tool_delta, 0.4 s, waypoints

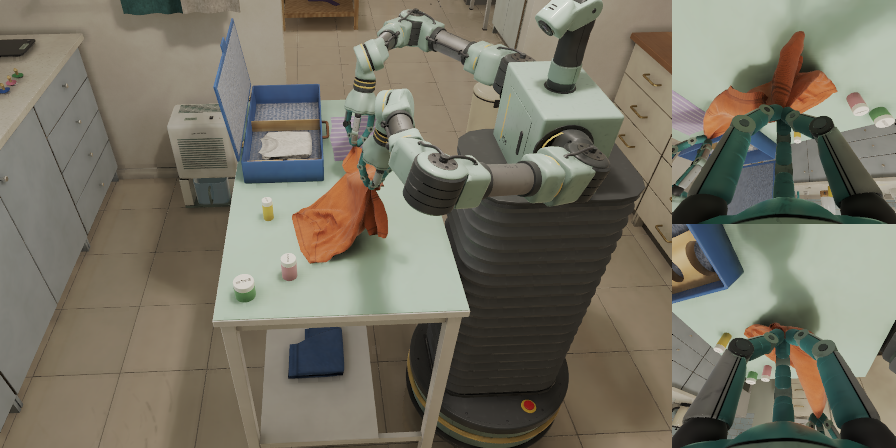R 51 841 1315, -14 97 -20, 75 -3 -66, 0, tips 0 -8 148, 7 6 149, -5 1 147. L 85 805 1066, -16 97 17, 0 17 -98, 0, tips 0 3 147, 7 -5 149, -7 -5 148. Base. Camera 1855, 0 66 75, 100 1 0

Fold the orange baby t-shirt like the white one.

R460472447500498499500t500511494i485490491m512495493 L440488440506489517501t500491495i485509491m514508492 B500500500
